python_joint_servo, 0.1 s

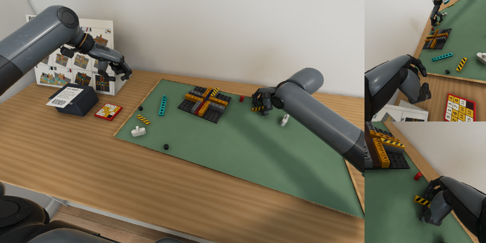R joints 49 51 -45 97 51 -65 32, 678 -173 7, 0 0 -100, 96 29 0, 10, tips 17 28 107, 26 65 109, 6 43 74, -13 40 67. L joints 36 82 -18 95 108 -75 -33, 577 378 124, 1 0 -100, -62 79 0, 7, tips 17 -30 107, 25 -63 109, 6 -44 75, -13 -40 67. Torso joints 503. Base. Camera 127 19 458, 66 16 -73, 24 -97 0
right.servo_j([0.849, 0.896, -0.794, 1.685, 0.885, -1.127, 0.566])
right.gripper.move(0.010)
right.move_thumb(0.017, 0.028, 0.107)
right.move_index(0.026, 0.065, 0.109)
right.move_middle(0.006, 0.043, 0.074)
right.move_ring(-0.013, 0.040, 0.067)
left.servo_j([0.626, 1.437, -0.310, 1.663, 1.883, -1.307, -0.576])
left.gripper.move(0.007)
left.move_thumb(0.017, -0.030, 0.107)
left.move_index(0.025, -0.063, 0.109)
left.move_middle(0.006, -0.044, 0.075)
left.move_ring(-0.013, -0.040, 0.067)
torso.move(0.503)
base.move(0.000, 0.000, 0.000)

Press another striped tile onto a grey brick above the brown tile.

right.servo_j([0.849, 0.896, -0.794, 1.684, 0.885, -1.127, 0.566])
right.move_thumb(0.017, 0.028, 0.108)
right.move_index(0.025, 0.065, 0.109)
left.servo_j([0.627, 1.436, -0.311, 1.663, 1.882, -1.308, -0.576])
left.move_middle(0.006, -0.043, 0.074)
